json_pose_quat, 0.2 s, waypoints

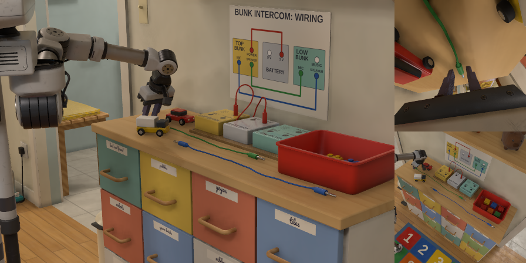R 558 524 23, -23 44 -87, -89 -45 1, 28. Camera 355 -1615 548, 16 95 -26, 98 -17 -2
{"arm": {"position": [0.558, 0.524, 0.023], "rotation": [0.132, -0.823, 0.506, 0.220], "gripper": 0.028}}

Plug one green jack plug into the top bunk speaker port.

{"arm": {"position": [0.558, 0.524, 0.015], "rotation": [0.133, -0.822, 0.509, 0.219]}}
